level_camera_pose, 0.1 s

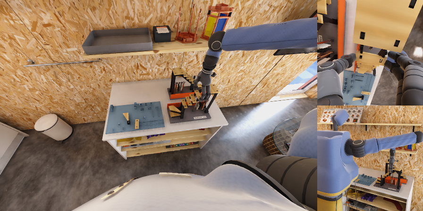R 293 596 585, 0 100 -3, 28 -3 -96, 83, tips 0 -50 177, 15 59 178, -15 52 179. Head -9 52. Camera 843, 0 79 62, 100 0 0
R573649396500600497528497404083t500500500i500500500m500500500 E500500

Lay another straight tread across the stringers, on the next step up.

R573650396500600497528498404068t500513499m500482498
